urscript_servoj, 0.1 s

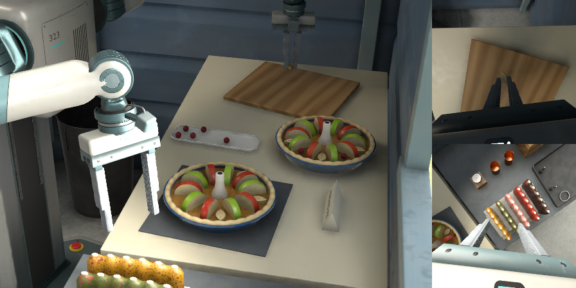R joints 117 65 -102 105 -86 95 -112, 577 -453 219, 15 -9 -99, -50 -87 0, 80. L joints 98 84 -99 95 -90 88 -58, 489 630 65, 0 1 -100, 93 36 1, 18. Torso joints 634. Base. Camera 1140 -1303 958, -37 78 -51, 90 43 1
servoj([2.0360, 1.1415, -1.7848, 1.8281, -1.4962, 1.6631, -1.9549]) # right
rq_move(95) # right
servoj([1.7021, 1.4607, -1.7267, 1.6604, -1.5688, 1.5406, -1.0087]) # left
rq_move(220) # left
set_torso([0.634])
set_base([0.000, 0.000, 0.0000])

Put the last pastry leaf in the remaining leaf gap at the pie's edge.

servoj([2.0352, 1.1419, -1.7850, 1.8285, -1.4967, 1.6622, -1.9548]) # right
servoj([1.6940, 1.4282, -1.7083, 1.8147, -1.5580, 1.5485, -0.8698]) # left
rq_move(222) # left
set_base([0.000, 0.000, 0.0005])
